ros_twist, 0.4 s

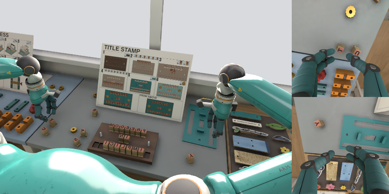R 467 -321 904, 0 0 -100, 99 15 0, 28, tips 0 -23 145, 12 22 147, -12 22 147. L 408 348 863, 0 0 -100, -99 -14 0, 28, tips 0 23 145, 12 -22 147, -12 -22 146. Base. Camera -77 -196 1451, 76 19 -63, 25 -97 1

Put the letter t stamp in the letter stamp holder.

right_twist: {linear: {x: 0.000, y: 0.000, z: 0.000}, angular: {x: 0.00, y: 0.00, z: 0.00}}
right_gripper: {position: 0.028}
right_thumb: {thumb_x: 0.000, thumb_y: 0.000, thumb_z: 0.000}
right_index: {index_x: 0.000, index_y: 0.000, index_z: 0.000}
right_middle: {middle_x: 0.000, middle_y: 0.000, middle_z: 0.000}
left_twist: {linear: {x: 0.002, y: 0.001, z: -0.039}, angular: {x: 0.01, y: 0.01, z: 0.00}}
left_gripper: {position: 0.028}
left_thumb: {thumb_x: 0.000, thumb_y: 0.000, thumb_z: 0.000}
left_index: {index_x: 0.000, index_y: 0.000, index_z: 0.000}
left_middle: {middle_x: 0.000, middle_y: 0.000, middle_z: 0.000}
cmd_vel: {linear: {x: 0.000, y: 0.000}, angular: {z: 0.000}}
